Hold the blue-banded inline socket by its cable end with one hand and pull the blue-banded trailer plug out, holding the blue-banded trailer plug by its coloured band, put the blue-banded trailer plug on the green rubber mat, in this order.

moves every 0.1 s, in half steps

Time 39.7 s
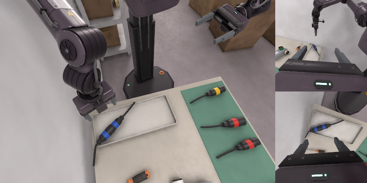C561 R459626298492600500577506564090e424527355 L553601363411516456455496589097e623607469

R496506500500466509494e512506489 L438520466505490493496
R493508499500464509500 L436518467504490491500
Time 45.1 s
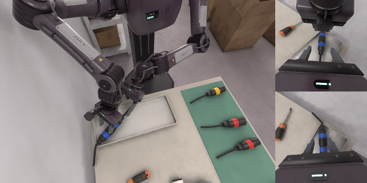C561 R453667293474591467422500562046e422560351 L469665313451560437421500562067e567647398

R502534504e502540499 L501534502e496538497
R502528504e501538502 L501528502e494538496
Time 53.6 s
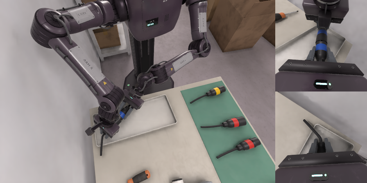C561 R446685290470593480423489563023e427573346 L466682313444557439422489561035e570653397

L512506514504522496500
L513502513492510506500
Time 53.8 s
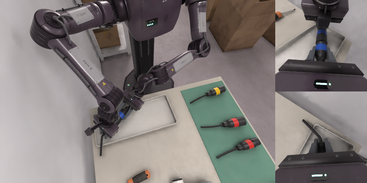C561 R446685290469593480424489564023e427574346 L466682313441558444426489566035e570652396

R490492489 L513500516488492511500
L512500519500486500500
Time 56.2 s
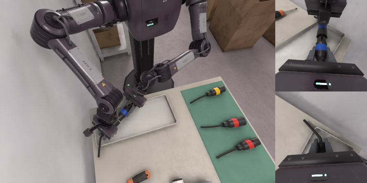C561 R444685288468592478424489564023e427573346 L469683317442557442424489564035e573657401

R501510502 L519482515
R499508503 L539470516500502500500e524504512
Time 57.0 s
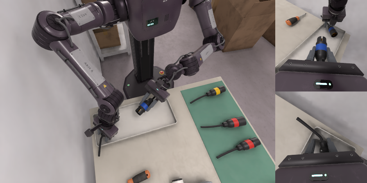C561 R444687288468592478424489564040e428575345 L498670319438556446430491571035e593654407

L602486498496514497500e553482520
L599492497497514499500
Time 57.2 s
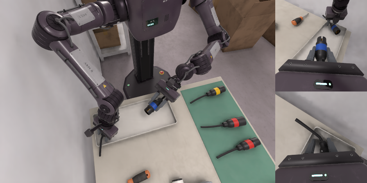C561 R444687288468592478424489564040e428575345 L509669319435556448434493575035e599653410

R501494502 L601494496497512499500
R501484502 L601498496497512499500
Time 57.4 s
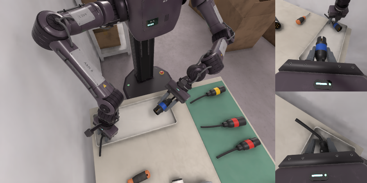C561 R444687288468592478424489564040e428575346 L520669318433556451438494578035e605650413

R503466505 L601502496499512498500
R510436511 L601506496498512496500
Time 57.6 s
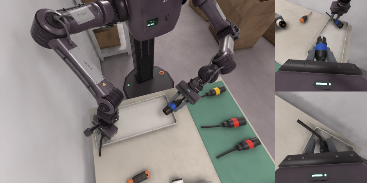C561 R445684288468592478424489564040e427573347 L531669317431556454441495581035e610647415

R517412516 L601506496496512497500
R527404522 L600512499497514499500
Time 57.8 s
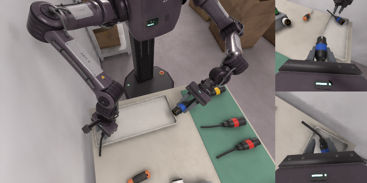C561 R446674290468592477424489564040e426568350 L542670317430556456445496583035e614644417

R533410526 L600516499497514499500
R529434521 L599522497497512499500
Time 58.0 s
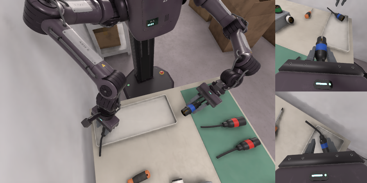C561 R450664292468592477424490564040e426564353 L553672316428556460450497586035e616641417

R519462515 L594528495496512497500
R508484507 L583534496496510497500
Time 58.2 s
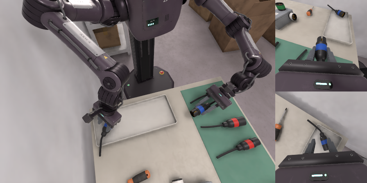C561 R452660294468592477424489564040e426562354 L563675316426556462454499589035e618637416

R502494504 L571536498499508498500e502468477
L552538501499506498500e503468474
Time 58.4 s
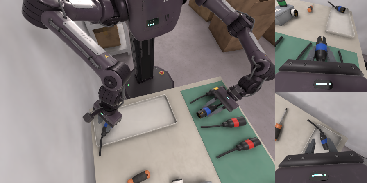C561 R453659294468592478424489564040e426561354 L571679315425556465457499590035e619634414

L534536501499504498500e498476479
L519530502e494490483
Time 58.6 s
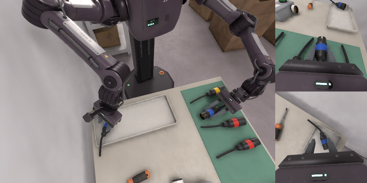C561 R453659294468592478424489564040e426561354 L576684315425556466458500591035e619632413

L505518502
L499508503
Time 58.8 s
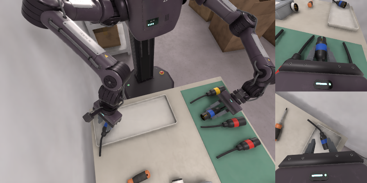C561 R453659294468592478424489564040e426561354 L577685315424556466459500591035e618631412

hold
hold
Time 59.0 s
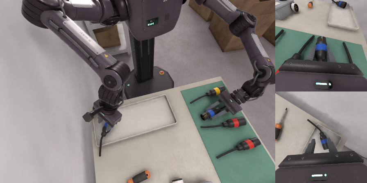C561 R453659294468592478424489564040e426561354 L577685315424555465459500591035e618632412

hold
hold
R500500500
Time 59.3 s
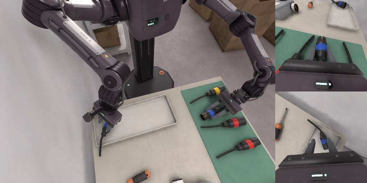C561 R453659294468592478424489564040e426561354 L577685315424555466459500591035e618632412

hold
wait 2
L499498503500500500500
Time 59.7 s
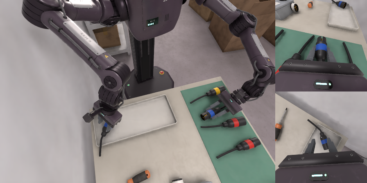C561 R453659294468592478424489564040e427561354 L577685315424555466459500591035e618632412

hold
hold
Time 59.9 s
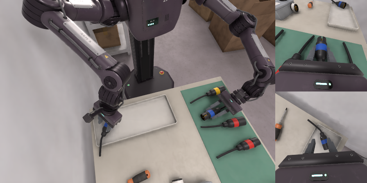C561 R453660294468592478424489564040e427561354 L577685315424555466459500591035e618632412

hold
L499498503500500500519
hold
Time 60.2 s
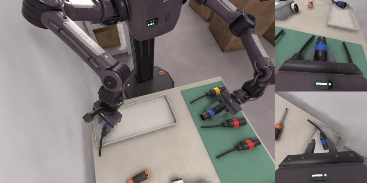C561 R453659294468592478424489564040e426561354 L577685315424555466459500591035e618632412

hold
hold
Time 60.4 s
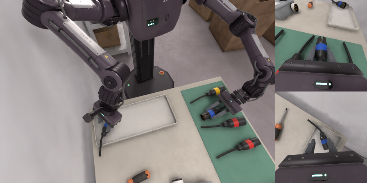C561 R453659294468592478424489564040e426561354 L577685315424555466459500591042e618631412

hold
hold
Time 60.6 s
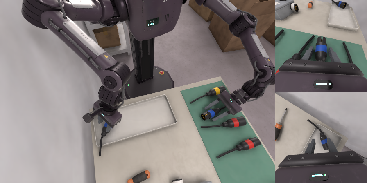C561 R453659294468592478424489564040e426561354 L577685315424555466459500591054e618631412

L499494503
L502482504
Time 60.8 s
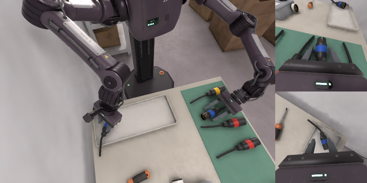C561 R453659294468592478424489564040e426561354 L576685315424555466459500591054e618631412

L507460505
L513430509e519468506
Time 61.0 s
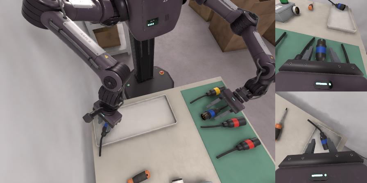C561 R453659294468592478424489564040e426561354 L578679315424555466459500591054e620630413

L520408512e525454510
L531404518e526446516
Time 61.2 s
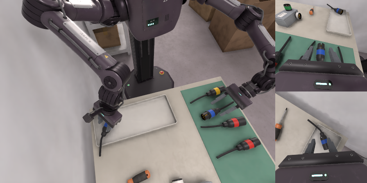C561 R453659294468592478424489564040e426561354 L580669316424555466459500591054e623625415

L535418520e523446515
L528444515e513460509
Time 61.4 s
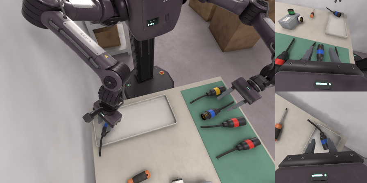C561 R453659294468592478424489564040e426561354 L584661318424555465458500591054e626619417

L516468510e505474502
L505488506e501486497
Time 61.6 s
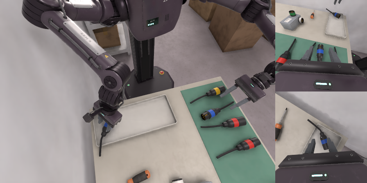C561 R453659294468592478424489564040e426561354 L586658319424555466459500591054e627617418

hold
hold
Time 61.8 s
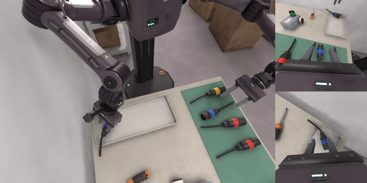C561 R453659294468592478424489564040e427561354 L586658319424555466459500591054e627616418

L499498503
hold
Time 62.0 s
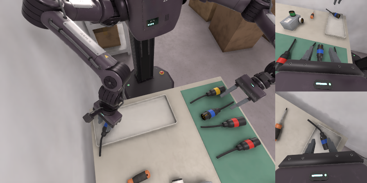C561 R453659294468592478424489564040e426561354 L586658319424555466459500591054e627616418

hold
hold
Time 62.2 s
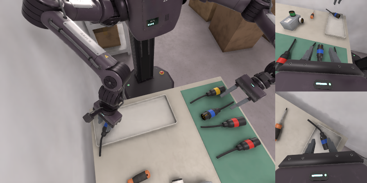C561 R453659294468592478424489564040e426561354 L586658319424555466459500591054e627616418

hold
hold
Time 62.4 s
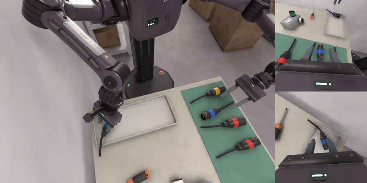C561 R453659294468592478424489564040e426561354 L586658319424555466459500591054e627616418

done
